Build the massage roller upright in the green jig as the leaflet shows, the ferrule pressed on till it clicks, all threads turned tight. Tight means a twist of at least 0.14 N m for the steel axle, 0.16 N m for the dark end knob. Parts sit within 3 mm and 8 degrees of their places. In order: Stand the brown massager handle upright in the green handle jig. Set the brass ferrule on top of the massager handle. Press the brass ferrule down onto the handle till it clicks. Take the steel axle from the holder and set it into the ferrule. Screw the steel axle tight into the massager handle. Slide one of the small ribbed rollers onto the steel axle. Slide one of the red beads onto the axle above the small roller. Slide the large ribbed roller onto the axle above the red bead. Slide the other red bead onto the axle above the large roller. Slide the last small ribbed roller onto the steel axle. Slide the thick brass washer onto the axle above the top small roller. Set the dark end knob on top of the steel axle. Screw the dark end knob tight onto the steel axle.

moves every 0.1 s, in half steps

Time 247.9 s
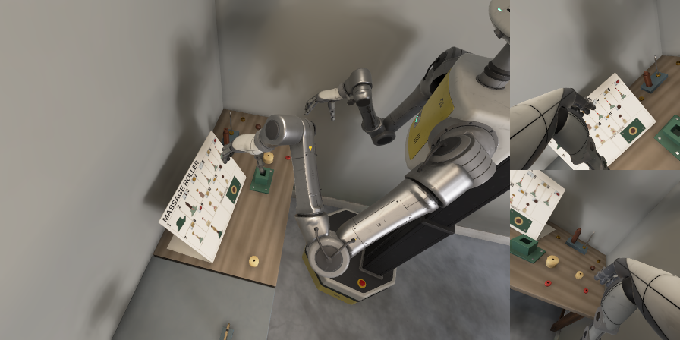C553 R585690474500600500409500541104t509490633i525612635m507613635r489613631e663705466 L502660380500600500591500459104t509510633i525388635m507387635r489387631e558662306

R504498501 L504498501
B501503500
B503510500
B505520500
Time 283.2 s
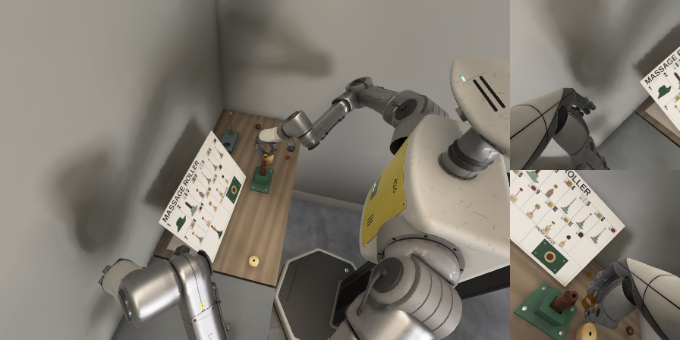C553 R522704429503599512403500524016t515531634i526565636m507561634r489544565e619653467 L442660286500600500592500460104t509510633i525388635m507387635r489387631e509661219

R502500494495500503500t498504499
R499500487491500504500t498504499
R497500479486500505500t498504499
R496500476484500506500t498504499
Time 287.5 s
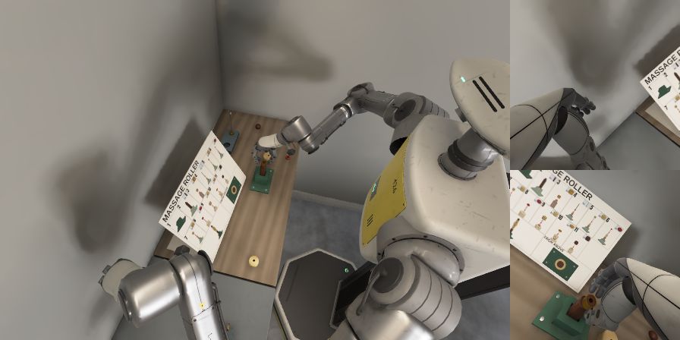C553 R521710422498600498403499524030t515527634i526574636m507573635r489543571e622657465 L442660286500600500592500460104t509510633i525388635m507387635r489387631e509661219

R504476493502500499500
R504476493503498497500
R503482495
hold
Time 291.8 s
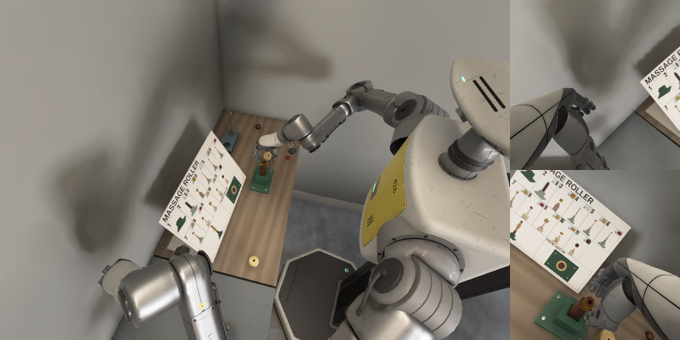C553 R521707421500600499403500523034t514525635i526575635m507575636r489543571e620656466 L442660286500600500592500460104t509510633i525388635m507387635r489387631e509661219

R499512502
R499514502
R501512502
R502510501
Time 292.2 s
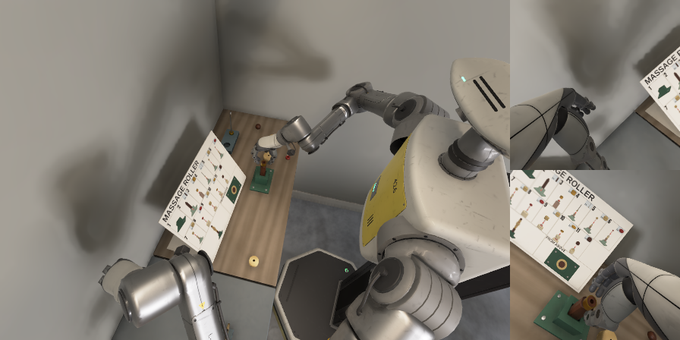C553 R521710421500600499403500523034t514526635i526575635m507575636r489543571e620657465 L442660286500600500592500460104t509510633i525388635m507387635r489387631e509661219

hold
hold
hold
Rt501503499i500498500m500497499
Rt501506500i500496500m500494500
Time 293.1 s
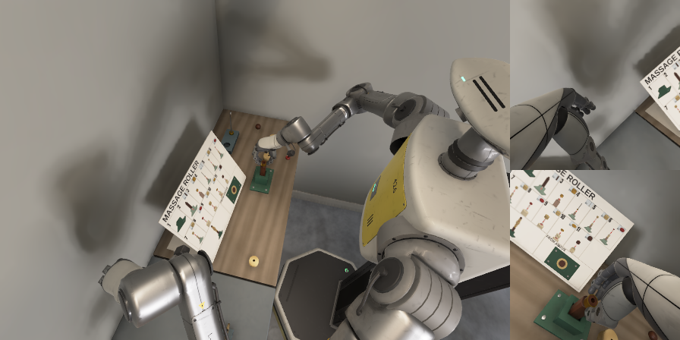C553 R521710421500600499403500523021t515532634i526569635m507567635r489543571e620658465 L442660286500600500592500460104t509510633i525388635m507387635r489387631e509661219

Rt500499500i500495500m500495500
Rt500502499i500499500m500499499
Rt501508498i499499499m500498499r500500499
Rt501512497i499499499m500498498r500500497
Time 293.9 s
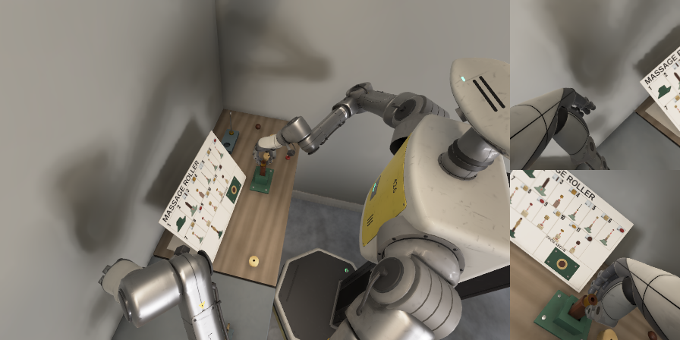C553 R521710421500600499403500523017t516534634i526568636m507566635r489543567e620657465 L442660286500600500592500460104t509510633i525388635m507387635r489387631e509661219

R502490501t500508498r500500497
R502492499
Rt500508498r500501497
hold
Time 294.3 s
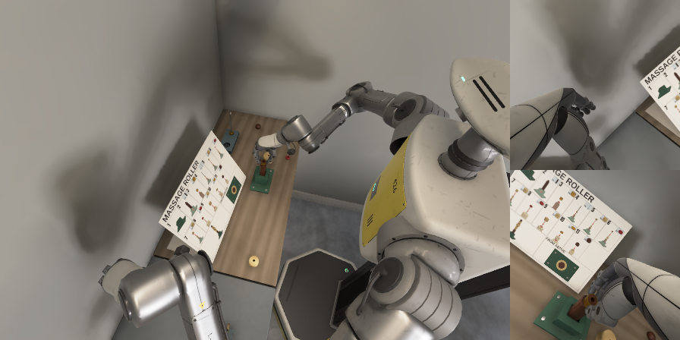C553 R521708421500600499403500523017t516534634i525568636m507565636r489544563e620657465 L442660286500600500592500460104t509510633i525388635m507387635r489387631e509661219

hold
R502504501t500508498r500501498
R502508501t500508498
R502510501t500508498r500501499
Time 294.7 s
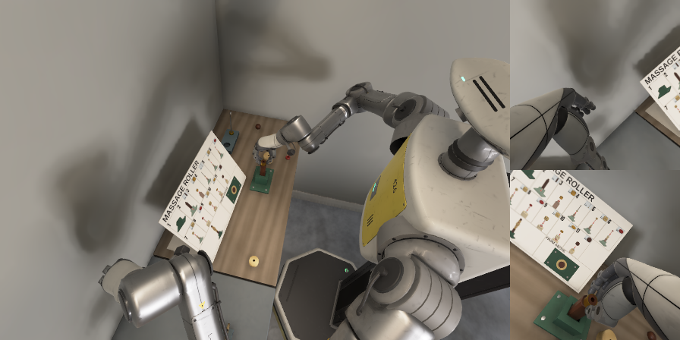C553 R521709421500600499403500523017t516534634i525568636m507565636r489545561e620657465 L442660286500600500592500460104t509510633i525388635m507387635r489387631e509661219

R502506499t500508498r500502499
R502502499t500508498
Rt500508498
Rt500508498
Rt500508498
R502500501t500506499i500497499m500497499
Rt500502500i500499500m500499500
Rt500500499i500501500m500501500
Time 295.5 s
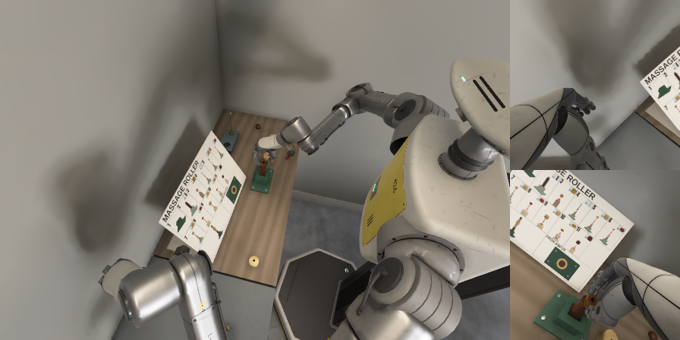C553 R521710421500600499403500523018t516533635i526568636m507566636r489547560e620658465 L442660286500600500592500460104t509510633i525388635m507387635r489387631e509661219

Rt500500499
Rt500499500i500501500m500501500
Ri500501500m500501500
Rt500497500i500503500m500503500
Rt499494500i500506500m500508500r500498503
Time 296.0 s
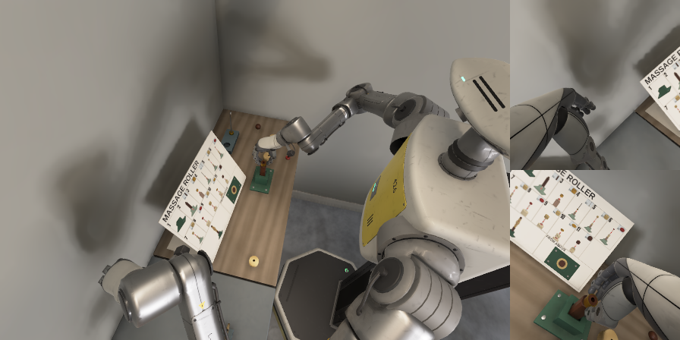C553 R521711421500600499403500523022t515531634i526571636m507568636r489547560e620658465 L442660286500600500592500460104t509510633i525388635m507387635r489387631e509661219

Rt499492500i500509500m500511500r500497507
Ri500506500r500498508
Rr500499506
Rr500499504
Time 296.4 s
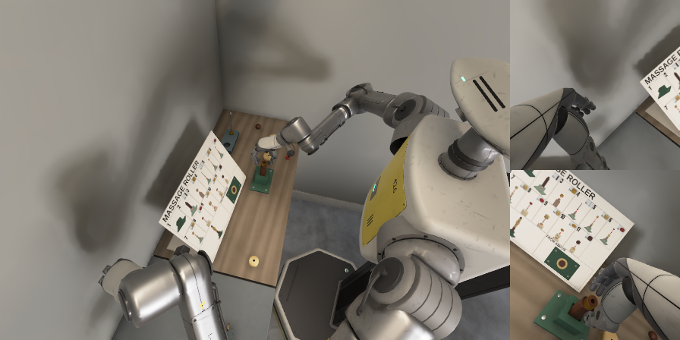C553 R521711421500600499403500523039t514524634i526578636m507578636r489544568e620658465 L442660286500600500592500460104t509510633i525388635m507387635r489387631e509661219

R502496501r500499503
R507484514r500500502
R510474532
R515472547
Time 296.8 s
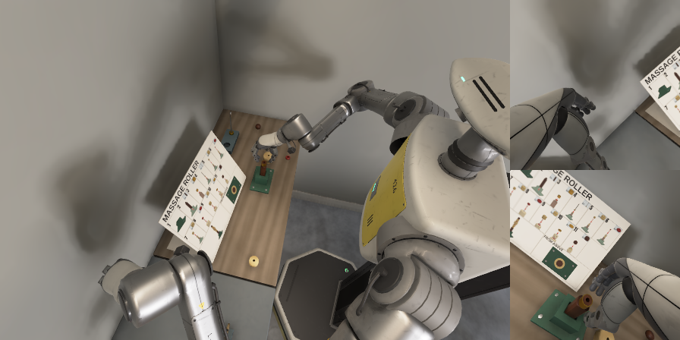C553 R521708424500600499403500523039t514523634i526579636m507579636r489543571e622655467 L442660286500600500592500460104t509510633i525388635m507387635r489387631e509661219

R514476555
R513484547
R510490534e513468512
R506496516
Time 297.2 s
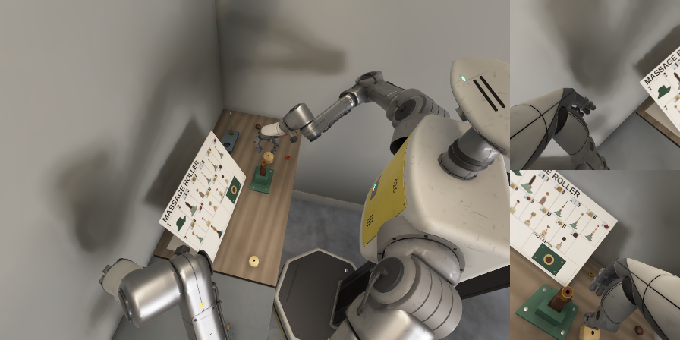C553 R524705433500600499403500523039t514523634i526579636m507579636r489544571e627646470 L442660286500600500592500460104t509510633i525388635m507387635r489387631e509661219

R503496505
R502498499
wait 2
Rt499496501i499505501m499495497
Rt498487502i497516502m498481486
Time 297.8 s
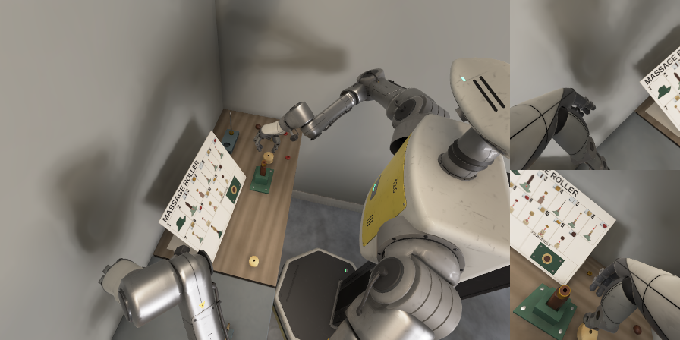C553 R524704435500600499403500523040t514522635i525580636m507577635r489544571e628645470 L442660286500600500592500460104t509510633i525388635m507387635r489387631e509661219

Rt496476500i495526500m499471467
Rt496473498i494526498m501476458
Rt497480497i494517497m501489466
Ri496507498m501497482
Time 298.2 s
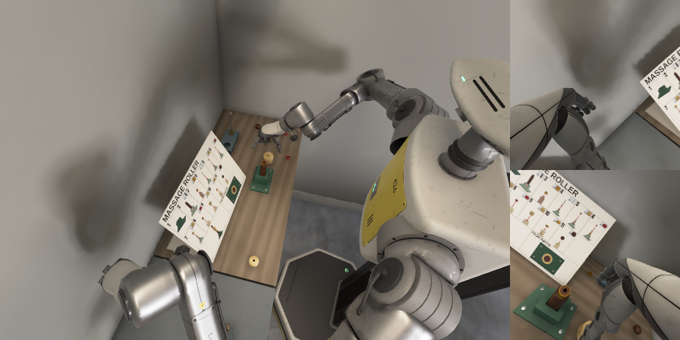C553 R524704434500600499403500523072t509491634i518612634m506547587r489544571e628645470 L442660286500600500592500460104t509510633i525388635m507387635r489387631e509661219

Rm500499493
Rm500501495
R501498502500502500500t500502501i499498501
R491494518498506501500t501506501i500495501
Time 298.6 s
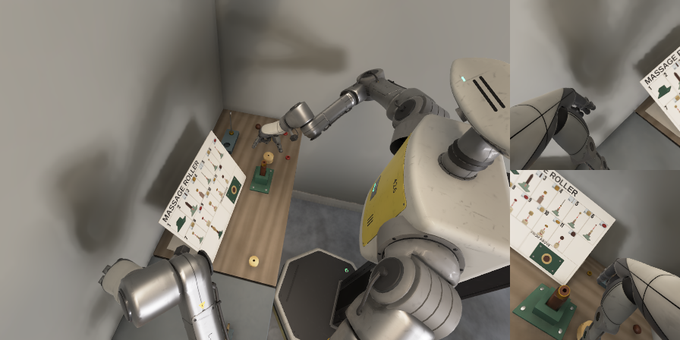C553 R524704435500600499403500524072t509490633i516610635m506547581r489544571e628645470 L442660286500600500592500460104t509510633i525388635m507387635r489387631e509661219

R480488538495510503500t502509501i500492501
R467484562493514502500t502510500i500491500
R458480580493518504500i500490499
R453476587492522506500i500490497
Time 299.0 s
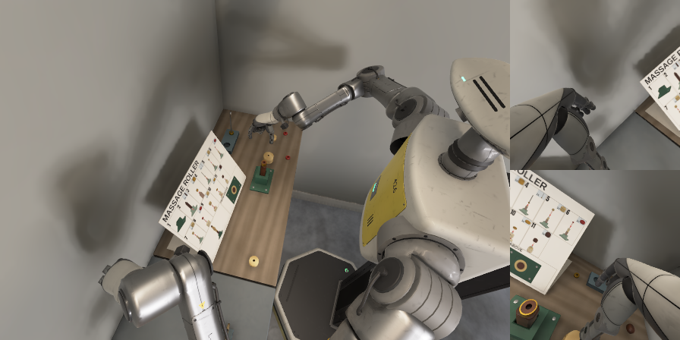C553 R517701446498600495406499533054t511503635i516598636m506548580r489544571e626642472 L442660286500600500592500460104t509510633i525388635m507387635r489387631e509661219

R452476589490522506500t501502499i500490494
R452474589490522506500t501505499i500491491
R452476589492524506500t502508496i500491491
R452476589492524506500t502510493i500496495e464492503
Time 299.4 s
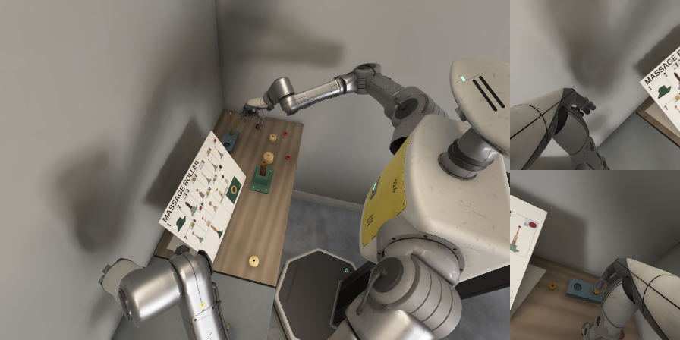C553 R505696467492599487413499550039t512510631i517583625m506548580r489544571e621640473 L442660286500600500592500460104t509510633i525388635m507387635r489387631e509661219

R452476589492522508500t502510491i500496498
R451476591492522508500t502510492i500496499
R453484587492524506500t501508498i500497499
R459514576492526508500t500513499i502486495m500500497r500500498
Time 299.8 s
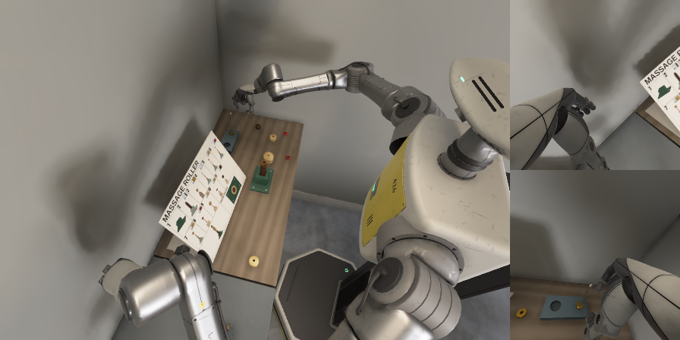C553 R494693486485597482423500564025t515522624i517578623m506548580r489544571e613639473 L442660286500600500592500460104t509510633i525388635m507387635r489387631e509661219

R469548562492526508500t499497500i500499500m500499500r500500501
R480578544494526509500t500497498r500500501
R487590528496524509500t500497498i499507502m500500502r500500501
R494586517496520509500t500501500i500499500
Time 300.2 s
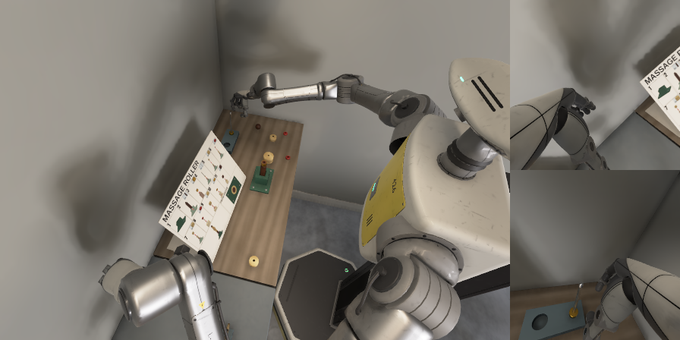C553 R489709495476595479435501576025t515522622i517578623m506547580r489544572e606649468 L442660286500600500592500460104t509510633i525388635m507387635r489387631e509661219

R495572511496516507500t500502500i500501500
R498552508498512506500t500501500e483534479
R499536504499508504500
hold
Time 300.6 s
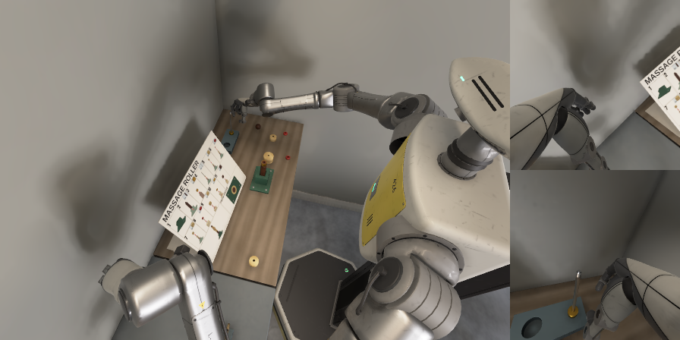C553 R488719497471593478441501581024t515523622i517579623m506547581r489544572e604657464 L442660286500600500592500460104t509510633i525388635m507387635r489387631e509661219

R501506498
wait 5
R501496498
hold
hold
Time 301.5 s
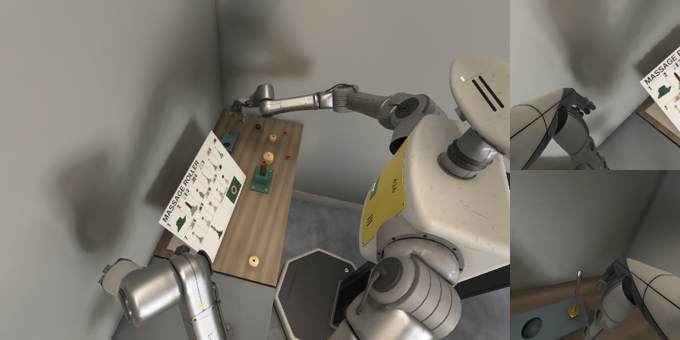C553 R488719497471593479441500581024t515523622i517579623m506547581r489544572e603657463 L442660286500600500592500460104t509510633i525388635m507387635r489387631e509661219

R502498499
hold
R501500496
R494516490
R486534484
R475550477
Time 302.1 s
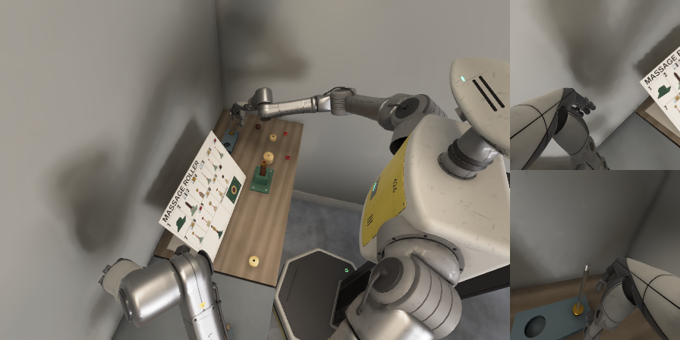C553 R486723495471593479441500581024t515523622i517579623m506547581r489544571e601660462 L442660286500600500592500460104t509510633i525388635m507387635r489387631e509661219

R472556474
R477554477
R486548484
R494538490
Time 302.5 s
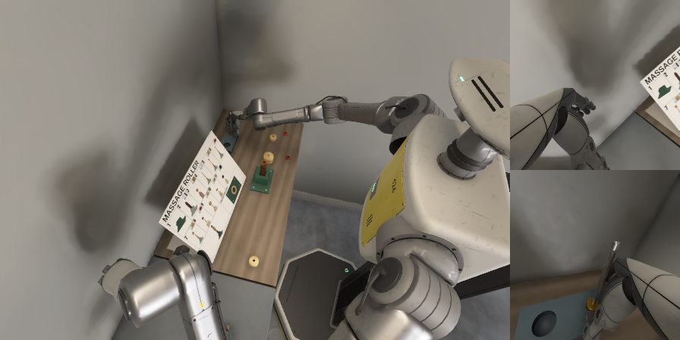C553 R481734491471593479441500581024t515523622i517579623m506547581r489544571e594666455 L442660286500600500592500460104t509510633i525388635m507387635r489387631e509661219

R501528496
R502514499
hold
hold
R502502501
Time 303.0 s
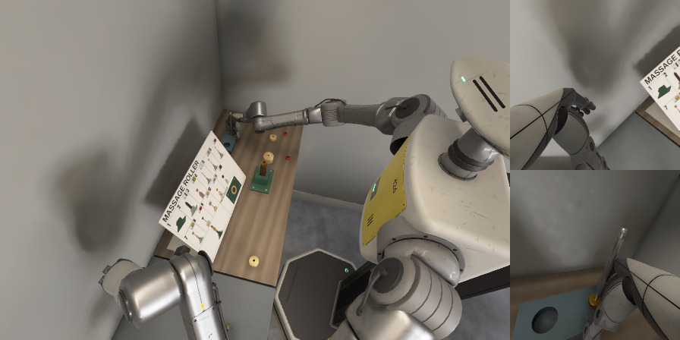C553 R481738490471593479441500581024t515523622i517579623m506547581r489544571e593668453 L442660286500600500592500460104t509510633i525388635m507387635r489387631e509661219

hold
Ri500500501
Rt500500501
hold
Rt500501500i500499500
Rt501505500i501495500
hold
Ri501495500
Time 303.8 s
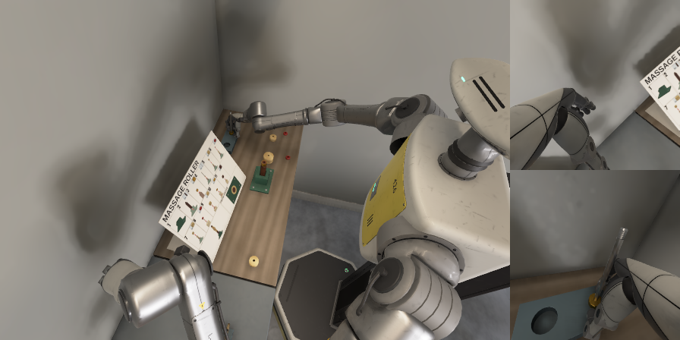C553 R481738491471593479441500581019t516526622i518574623m506547581r489544571e592668453 L442660286500600500592500460104t509510633i525388635m507387635r489387631e509661219

Rt501504500i500495500
Rt501504500
Rt501504500i500496500
Rt500504501i500496501
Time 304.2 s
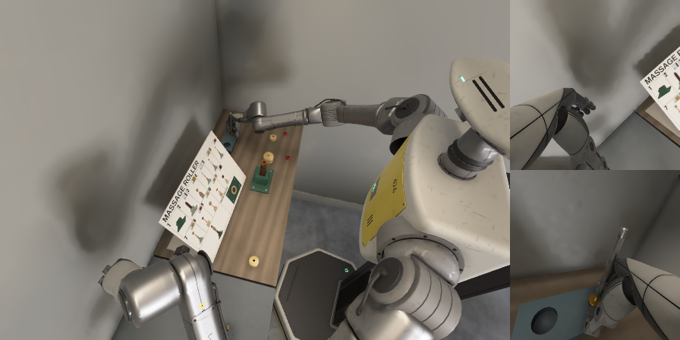C553 R481738491471593479441500581013t516529622i518570623m506547580r489544571e592668453 L442660286500600500592500460104t509510633i525388635m507387635r489387631e509661219

Rt500499500i500496500
Rt500501500i500499500
Rt500505499i501496498m500500497r500500498
Rt500509498i501493497r500500497
R502498499t500508498m500500496r500500497
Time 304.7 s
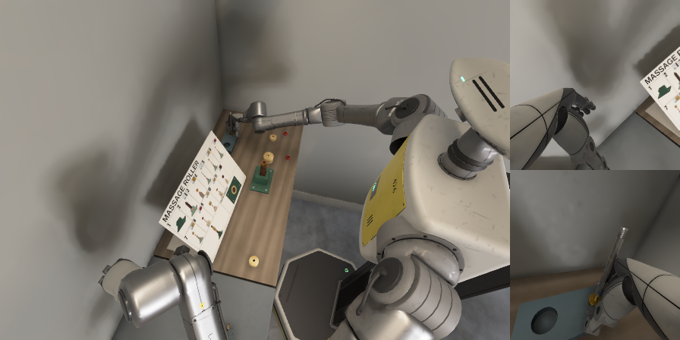C553 R481738491471593479441500581011t516531622i518569623m507547579r489544570e593668453 L442660286500600500592500460104t509510633i525388635m507387635r489387631e509661219

R502482499t500509498i501491497m500500497r500500497
R505462495t500507499i501493498m500500497r500500497
R512450485500496500500t500506499i501494498m500500497r500500497
R521448466500490500500t500505499m500500497r500500497e534476528
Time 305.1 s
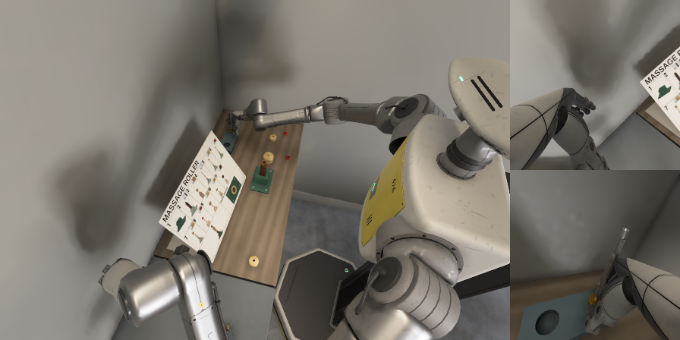C553 R482732489471593479440500580010t517531622i518569624m507547574r489544566e596666456 L442660286500600500592500460104t509510633i525388635m507387635r489387631e509661219

R533448447500482500500t500506498m500500497r500501497e550474532
R543450429500476500500t500507498i501493497m500500497r500501497e558474532
R548450420498474499500t500508498i501492497m500500497r500501497e558472530
R546448417498472499500t500508498i501491497m500501497r500501498e555468527
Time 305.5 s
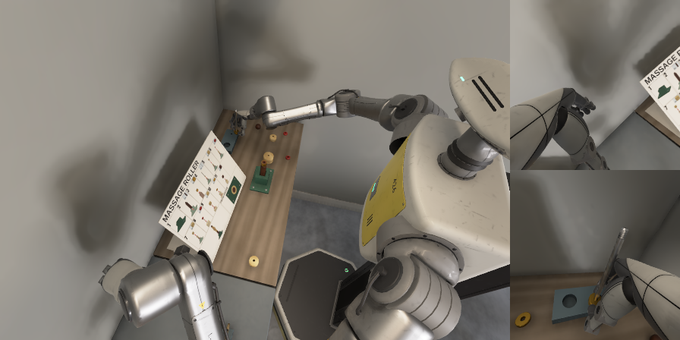C553 R489722476474594476429499571010t517531622i518568624m507547570r489545562e609661462 L442660286500600500592500460104t509510633i525388635m507387635r489387631e509661219

R546450417498472499500t500508498e547464525
R547450415498472499500t500508497r500502499e543462524
R549450416496472499500t500508497m500501499e540460523
R549448416496472499500t500508497e536458522
